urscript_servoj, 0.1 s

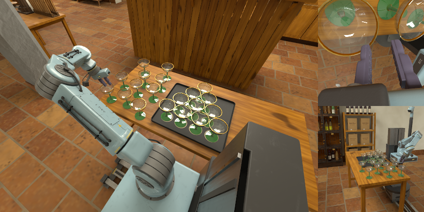R joints -1 60 -53 71 -3 94 -5, 568 -282 159, -36 -13 -92, -87 -32 38, 27. Torso joints 462. Base. Camera -22 117 706, 31 -57 -76, -88 -48 0
servoj([-0.0139, 1.0401, -0.9208, 1.2418, -0.0610, 1.6444, -0.0828])
rq_move(161)
set_torso([0.462])
set_base([0.000, 0.000, 0.0000])

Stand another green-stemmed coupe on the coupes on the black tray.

servoj([-0.0151, 1.0366, -0.9219, 1.2475, -0.0593, 1.6401, -0.0831])
set_base([0.037, 0.000, 0.0001])
